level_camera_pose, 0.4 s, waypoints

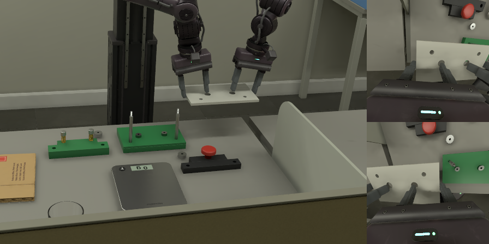R 86 757 1681, 18 98 5, -95 19 -26, 61. L 238 757 1723, -18 98 -5, -95 -19 -26, 61. Base. Camera 917, 3 46 89, 100 -7 0
R521689670518598505405519474061 L560689681482598495405481474061 B500500500

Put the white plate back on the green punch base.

R503689664520598505406521474060 L539689674480598495406479474060
